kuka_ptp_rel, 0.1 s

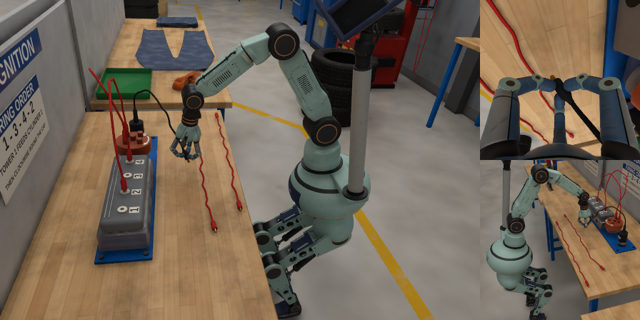R joints 0 15 104 -5 44 49, 477 -17 79, 10 -7 -99, 70 -70 12, 16, tips 0 -16 131, 14 7 131, -15 8 131. Torso joints 158. Base. Camera 514 1176 834, -17 -82 -54, -98 16 6

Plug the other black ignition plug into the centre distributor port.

PTP_REL {A1 1.03, A2 -1.65, A3 -0.55, A4 2.09, A5 -0.66, A6 -6.38}
GRIP(0.9)
